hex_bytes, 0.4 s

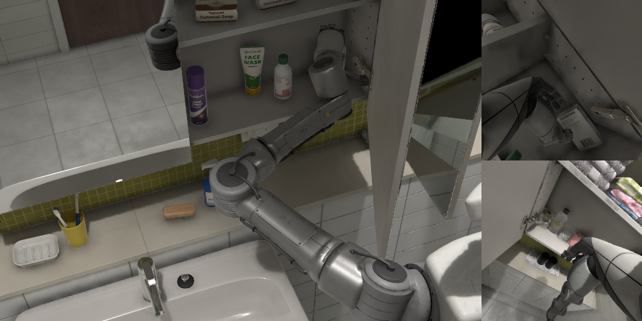R 567 1086 1327, 0 100 0, -25 0 97, 104, tips 9 -10 133, 25 112 135, 7 113 135, -11 113 131. L 207 1112 1467, 6 78 62, -9 62 -78, 51, tips 13 -17 134, 25 -84 135, 6 -85 135, -11 -86 131. Camera 2489, -2 71 70, 100 3 0

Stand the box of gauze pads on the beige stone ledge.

7FF7FF80080080080100080080080080080080080080080080080080083E73496F683712A7D7DA800800800800800800800800800800800800
